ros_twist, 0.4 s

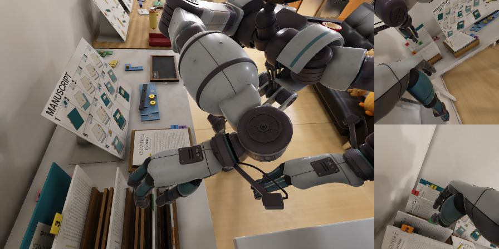R 797 363 229, 42 -4 -91, 81 -44 39, 15, tips 22 40 153, 30 76 154, 5 76 155. L 475 479 156, 0 0 -100, -92 39 0, 119, tips 22 14 152, 30 -130 154, 6 -130 154. Base. Camera 820 481 614, -37 -52 -77, -86 50 8

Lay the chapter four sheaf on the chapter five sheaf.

right_twist: {linear: {x: 0.006, y: 0.011, z: -0.056}, angular: {x: -0.04, y: -0.01, z: 0.04}}
right_gripper: {position: 0.015}
right_thumb: {thumb_x: 0.000, thumb_y: 0.000, thumb_z: 0.000}
right_index: {index_x: 0.000, index_y: 0.000, index_z: 0.000}
right_middle: {middle_x: 0.000, middle_y: 0.000, middle_z: 0.000}
left_twist: {linear: {x: 0.000, y: 0.000, z: 0.000}, angular: {x: 0.00, y: 0.00, z: 0.00}}
left_gripper: {position: 0.119}
left_thumb: {thumb_x: 0.000, thumb_y: 0.000, thumb_z: 0.000}
left_index: {index_x: 0.000, index_y: 0.000, index_z: 0.000}
left_middle: {middle_x: 0.000, middle_y: 0.000, middle_z: 0.000}
cmd_vel: {linear: {x: 0.000, y: 0.000}, angular: {z: 0.000}}
